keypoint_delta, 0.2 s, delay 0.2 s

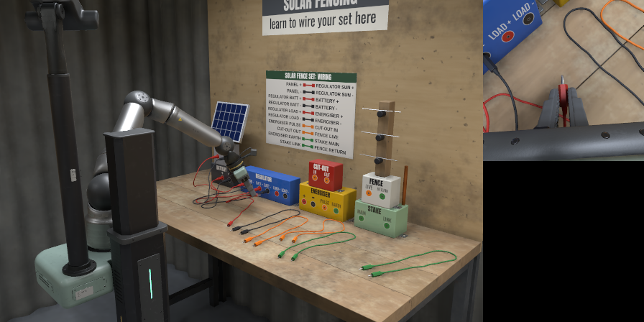R 37 553 1704, 49 87 3, 9 -1 -100, 12. Base. Camera 630, 0 24 97, 100 1 0

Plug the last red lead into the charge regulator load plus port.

R565515515464500549484501581 B500500500
